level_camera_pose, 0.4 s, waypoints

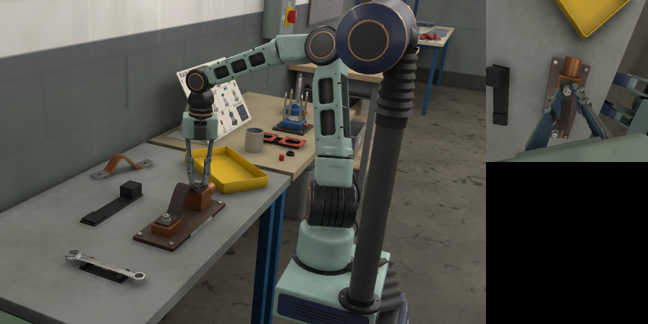R -87 599 1377, 0 100 -1, 100 0 8, 25. Base. Camera 704, 2 37 93, 100 -7 0
R478650594500600499600500508025 B500500500

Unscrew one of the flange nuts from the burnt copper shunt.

R478650594500600499587500450025
